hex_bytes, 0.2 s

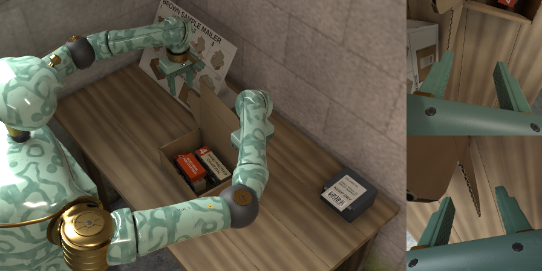R 95 1078 879, 0 100 0, 84 0 54, 51. L -106 1029 1126, -1 100 0, -83 -1 -56, 50. Base. Camera 1283, -3 74 67, 100 4 0

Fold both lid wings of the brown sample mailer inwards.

8057FD84F8008008008A67EA6CD8787FF7FB8478C3800800800
